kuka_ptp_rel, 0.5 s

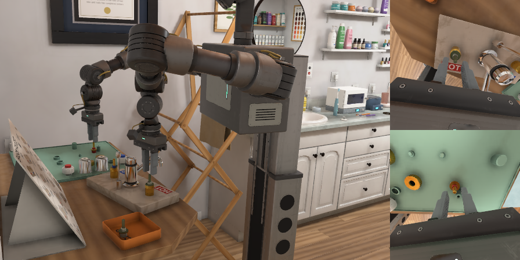R joints 97 57 -119 84 -68 6 -88, 512 -507 75, 0 0 -100, 43 -90 0, 28. L joints 104 6 -114 122 -64 0 49, 388 67 119, 0 0 -100, 43 -90 0, 28. Torso joints 784. Base. Camera 663 1221 550, -34 -91 -24, -94 34 3

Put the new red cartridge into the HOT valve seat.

R: PTP_REL {A1 0.01, A2 0.13, A3 0.11, A4 0.17, A5 -0.07, A6 -0.10, A7 0.53}
L: PTP_REL {A1 -2.94, A2 -0.43, A3 -1.63, A4 -1.56, A5 0.38, A6 -2.84, A7 -1.34}
